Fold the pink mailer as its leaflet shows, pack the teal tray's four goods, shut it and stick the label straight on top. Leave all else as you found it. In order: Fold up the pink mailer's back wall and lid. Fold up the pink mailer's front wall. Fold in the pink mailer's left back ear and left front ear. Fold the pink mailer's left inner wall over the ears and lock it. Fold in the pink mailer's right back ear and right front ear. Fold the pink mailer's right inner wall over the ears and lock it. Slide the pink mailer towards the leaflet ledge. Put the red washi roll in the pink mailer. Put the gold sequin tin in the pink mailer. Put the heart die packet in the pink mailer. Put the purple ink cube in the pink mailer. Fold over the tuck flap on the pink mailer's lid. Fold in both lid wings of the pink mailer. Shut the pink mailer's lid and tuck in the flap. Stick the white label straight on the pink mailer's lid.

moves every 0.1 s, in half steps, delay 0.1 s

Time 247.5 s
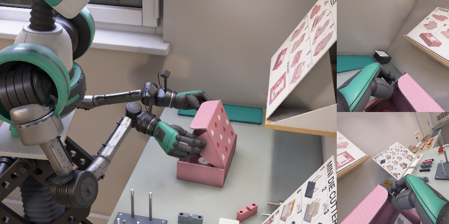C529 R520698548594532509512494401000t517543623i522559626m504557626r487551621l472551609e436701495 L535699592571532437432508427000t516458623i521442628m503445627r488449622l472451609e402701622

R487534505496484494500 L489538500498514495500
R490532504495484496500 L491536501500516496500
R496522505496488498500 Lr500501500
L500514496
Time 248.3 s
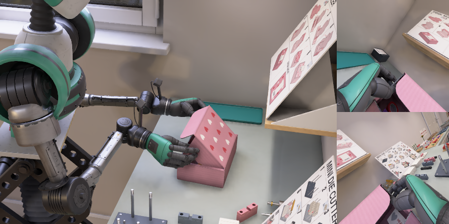C529 R516705548595526516519489403001t517543623i522559626m504557626r487550621l472551609e433702489 L531705594567526431427512433001t517459623i521442628m503444627r488451621l472451609e399699629

R504504502t501509497i499493498m500496498r500499500 L502508494
R503504499t499500500i500499500m500499500r500499500 L503508499
R502502496t500499500i500501500m500501500r500501500l500501500 L504508500
Rt500499499i500502499m500502500r500503500l500502500
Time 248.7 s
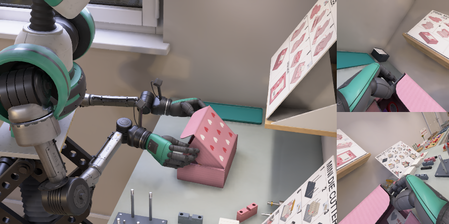C529 R516705548595526517520489403003t517541624i522560627m504557626r487550621l472552609e433702489 L531705594567526431426511433001t517459623i521442628m503445627r488451621l472451609e399699629

R503500499t500499499i500502499m500503500r500504500l500503500 L503506499
R504500502500498500500t499499500i500503500m500504500r500504500l500504500
R501498503t499490501i500507500m500508500r500511500l500509500
R497500503t498482501i499511500m500512499r500516500l500517500
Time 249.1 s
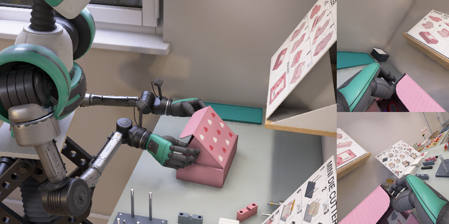C529 R516705548595527518521489403009t517538623i522563626m504561626r487555621l473556609e433702488 L531706594567526430426511433000t517459624i521443627m503445626r488451621l472451609e399699629

R487500505t499480500i499514499m500513499r500518501l499517501 Li499516494
R474502511t499481500i500516499m500515499r500518501l499520500 Lt501480492m501505498
R459502511t500483500i500516500m500517500r500520500l499520499
R446502510t500486500i500512500m500514500r500514500l501516498
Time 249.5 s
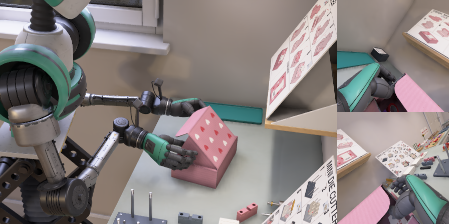C529 R511705550595527518522489403056t515512624i521584625m504582625r487581622l471584610e430702488 L531706593566526430426511434000t517459624i521444627m504446626r488452621l472451609e399698630

R449480492495490511500r500509500e459504474 Lt501482492
R470440463487472531500t500496500r500504500l501503499e465494433
R492410447479456545500e490482411
R511406457476450553500e523478429
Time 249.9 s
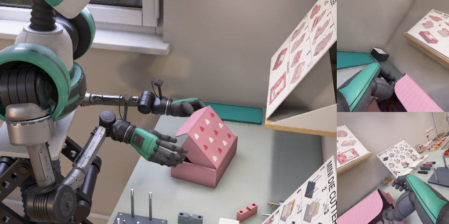C529 R504697545584545530539488409072t515503624i521590625m504590625r487590622l473592608e425701478 L531706594566526430426511434000t517459623i521444627m504446626r488452621l472451609e399698630

R532426492475448555500e557482478 Lt501481492
R561452536474446556500e590486533
R580476568474444556500e617478568
R586486584474444556500e633458580
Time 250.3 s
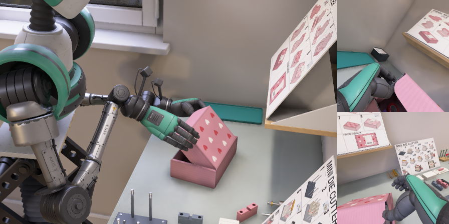C529 R511687547552574543569493428072t515503624i521590625m504590625r487591622l473593608e434699477 L531706593566526430426511434000t517459623i521444627m504446626r488452621l472451609e399698630

R579494592475446555500e642432570
R565506603476450553500e638410564
R554520609478454547500e620398561
R548532609481462540500e594398561
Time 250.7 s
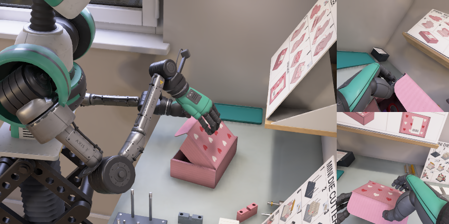C529 R523688566505592539589513457072t515503624i521590625m504590625r487591622l473593608e461687491 L531706593566526430426511434000t518459623i521444627m504446626r488452621l472451609e399698630

R540538586488472530500e563418552
R524534547e529458529
R508524512
hold
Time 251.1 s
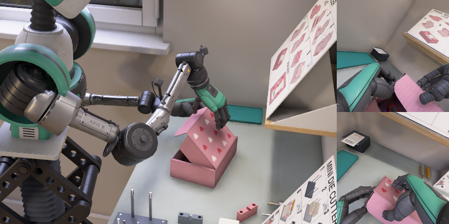C529 R529694580483594531592526471072t515503624i521590625m504590625r487591622l473593608e475671501 L531706594566526430426511434000t518459623i521444627m504446626r488452621l472451609e399698630

R501506498
hold
hold
hold
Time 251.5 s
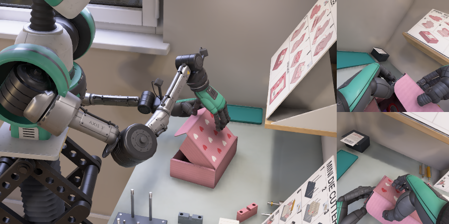C529 R529695580484594531592525470072t515503624i521590625m504590625r487591622l473593608e475671501 L531706594566526430426511434000t518459623i521444627m504446626r488452621l472451609e399698630

hold
R493506501499500497500 Lt500489496i500508498m500503499
R486512503498502495500 Lt500499500i500501500m500501500
R486512503496502494500 L501504503t500501500i500499500m500499500r500499500l500499500
R492508503498500495500 Lt500501500i499496501m500498500r500498500l500498500
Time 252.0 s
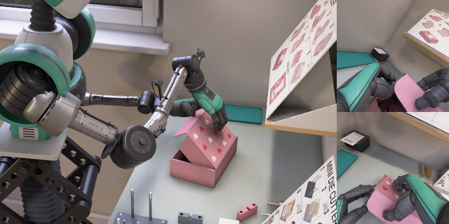C529 R527696580487594530592523470072t515503624i521590625m504590625r487591622l473593608e474672501 L531706594566526430426511434001t518460624i521443627m504445627r488451621l472451609e399698630

R497504501 L504502502t500501500i499497500m500498500r500497500l500497500
R498504499499500497500 L504500502t499502499i500494500m500497499r500497500l500497500
Lt498508499i500494498m500492499r500492500l500490500
R500502500m501499500 L500500504t497516499i500487498m500488499r500487500l499483500
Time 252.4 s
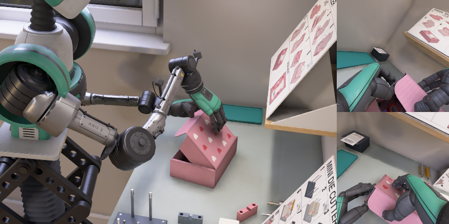C529 R527697581489595529593520469073t515503624i521590625m504591625r487591622l473593608e474673500 L532706594566527430426511434006t518463624i520442628m504442626r488448621l472447609e400698631

Rt499501500 L498500504t498515501i500488499m500489500l500487501
L494502504t499506501i501493499m500494500r500489501l501490500
Rm500499500 L481502509l501494500
L469502517i500501499
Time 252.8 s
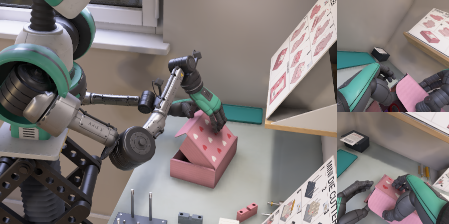C529 R527697581489595529593520469073t515503624i521590625m504591625r487591622l473593608e474673500 L531707595566527430426511434032t515477624i521430626m504431625r488433621l472431609e399698631

L461500531
L463498541503504499500r500499500
L489492543513520499500
L518486540526536500500
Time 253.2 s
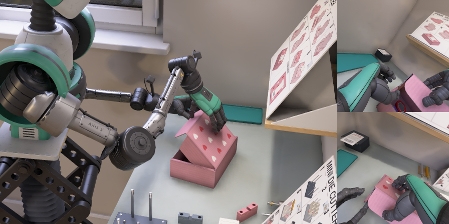C529 R527697581489595529593520469073t515503624i521590625m504591625r487591622l473593608e474673500 L524707601565528429425512435031t515476624i521430625m504430625r488431621l472428609e392694636

L537482541535546499500
Rt499501501m499499501 L538484540537548500500
Rm499499501 L537482537535546499500
L531482530530540500500
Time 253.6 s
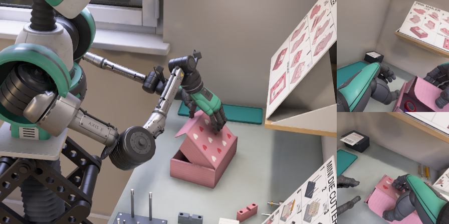C529 R527697581489595529593520469073t514503625i521590625m504591625r487591622l473593608e474673500 L529705609541545421409523466031t515476624i521430625m504430625r488430621l472428609e409673666

Rt501499500 L525486528526532500500
Rt501503500i500496500r500495500l500495501 L521488526523528501500e561424519
Rt501506500i500495500m500498499r500494500l500494501 L518490525522524500500e540454508
L511494515513514501500e523476503
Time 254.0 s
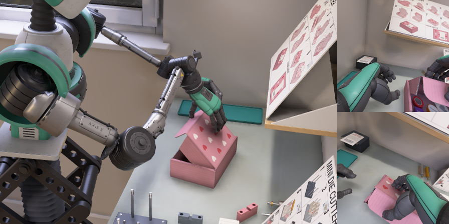C529 R527697581489595529593520469070t515504625i521587625m504591626r487587622l473588609e474673500 L534703615522560423404527494031t515476624i521430625m504430625r488430621l472428609e428649677

Rr500499500 Le508492501
hold
hold
Rt500501500i500501500m500499500
Rt500499500
